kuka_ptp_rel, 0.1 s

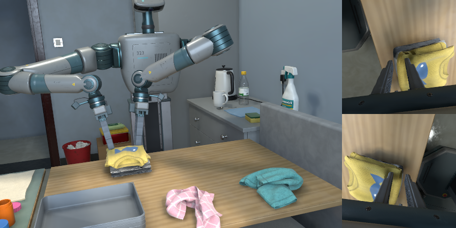R joints 72 64 -88 140 69 -74 -16, 427 -245 76, 14 19 -97, -99 -4 -15, 30. L joints 98 -2 -113 117 72 -62 36, 423 -134 75, 16 -17 -97, 99 5 15, 31. Torso joints 684. Base. Camera 1679 -246 478, -95 20 -23, 21 98 -5

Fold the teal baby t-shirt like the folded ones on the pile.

R: PTP_REL {A1 2.25, A2 -0.96, A3 0.60, A4 -1.00, A5 3.42, A6 -2.37, A7 -0.35}
L: PTP_REL {A1 1.38, A2 1.72, A3 1.20, A4 0.29, A5 3.24, A6 -0.75, A7 -2.43}
